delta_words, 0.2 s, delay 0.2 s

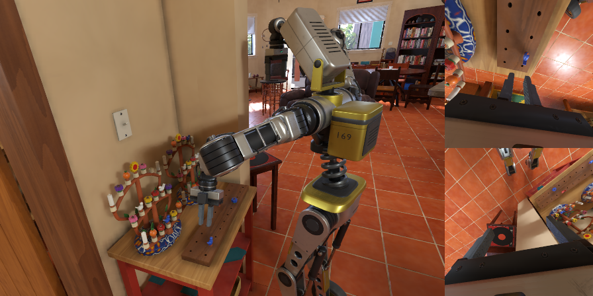R 240 127 1142, 0 100 0, -72 0 -69, 110. L -95 568 693, -12 94 -33, 93 0 -36, 21. Base. Camera 1456, -2 38 92, 100 6 0

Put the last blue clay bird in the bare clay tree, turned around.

L right 13 down 36 near 5 tipaway 0 B500500500
